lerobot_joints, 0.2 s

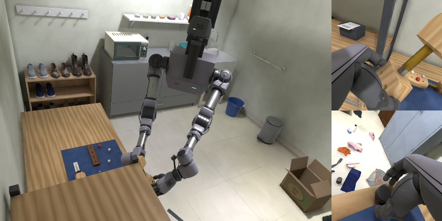R joints 34 -7 42 33 -74 -91, 537 -99 30, 0 0 -100, 8 100 0, 54, tips 15 13 124, 24 82 126, 5 81 125, -11 40 66, -27 38 60. L joints 51 -13 40 41 -58 -3, 694 -48 253, -19 -72 -67, -97 26 -1, 73, tips 13 -5 124, 25 -92 128, 5 -93 126, -15 -92 121, -31 -61 109. Torso joints 626. Base. Camera 1465 23 1200, -84 -7 -54, -20 96 18
{"right_j1.pos": 34.2, "right_j2.pos": -6.6, "right_j3.pos": 42.2, "right_j4.pos": 32.7, "right_j5.pos": -73.8, "right_j6.pos": -90.6, "right_grip.pos": 56, "right_thumb_x.pos": 15.0, "right_thumb_y.pos": 12.7, "right_thumb_z.pos": 124.3, "right_index_x.pos": 23.7, "right_index_y.pos": 82.3, "right_index_z.pos": 125.7, "right_middle_x.pos": 5.0, "right_middle_y.pos": 81.2, "right_middle_z.pos": 125.2, "right_ring_x.pos": -11.3, "right_ring_y.pos": 40.1, "right_ring_z.pos": 66.0, "right_little_x.pos": -27.0, "right_little_y.pos": 37.6, "right_little_z.pos": 59.6, "left_j1.pos": 51.0, "left_j2.pos": -12.9, "left_j3.pos": 39.9, "left_j4.pos": 41.5, "left_j5.pos": -57.7, "left_j6.pos": -2.9, "left_grip.pos": 76, "left_thumb_x.pos": 13.3, "left_thumb_y.pos": -5.2, "left_thumb_z.pos": 124.4, "left_index_x.pos": 24.6, "left_index_y.pos": -92.4, "left_index_z.pos": 128.0, "left_middle_x.pos": 5.0, "left_middle_y.pos": -93.4, "left_middle_z.pos": 125.5, "left_ring_x.pos": -14.8, "left_ring_y.pos": -91.6, "left_ring_z.pos": 121.4, "left_little_x.pos": -31.0, "left_little_y.pos": -61.0, "left_little_z.pos": 109.1, "t1.pos": 626.0, "forward.pos": 0.0, "left.pos": 0.0, "turn_left.pos": 0.0}

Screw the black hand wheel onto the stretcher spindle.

{"right_j1.pos": 34.1, "right_j2.pos": -6.5, "right_j3.pos": 42.5, "right_j4.pos": 32.8, "right_j5.pos": -73.8, "right_j6.pos": -90.6, "right_grip.pos": 52, "right_thumb_x.pos": 15.0, "right_thumb_y.pos": 17.3, "right_thumb_z.pos": 123.8, "right_index_x.pos": 23.7, "right_index_y.pos": 79.7, "right_index_z.pos": 125.2, "right_middle_x.pos": 5.0, "right_middle_y.pos": 78.6, "right_middle_z.pos": 124.7, "right_ring_x.pos": -11.6, "right_ring_y.pos": 40.7, "right_ring_z.pos": 65.2, "right_little_x.pos": -27.3, "right_little_y.pos": 37.4, "right_little_z.pos": 59.0, "left_j1.pos": 51.3, "left_j2.pos": -12.8, "left_j3.pos": 39.7, "left_j4.pos": 41.8, "left_j5.pos": -57.7, "left_j6.pos": -3.0, "left_grip.pos": 60, "left_thumb_x.pos": 17.2, "left_thumb_y.pos": -41.1, "left_thumb_z.pos": 118.8, "left_index_x.pos": 23.7, "left_index_y.pos": -79.9, "left_index_z.pos": 129.6, "left_middle_x.pos": 5.0, "left_middle_y.pos": -80.8, "left_middle_z.pos": 125.1, "left_ring_x.pos": -14.8, "left_ring_y.pos": -88.3, "left_ring_z.pos": 121.7, "left_little_x.pos": -31.6, "left_little_y.pos": -61.9, "left_little_z.pos": 109.6, "t1.pos": 626.1, "forward.pos": -0.2, "left.pos": -0.1, "turn_left.pos": 0.0}
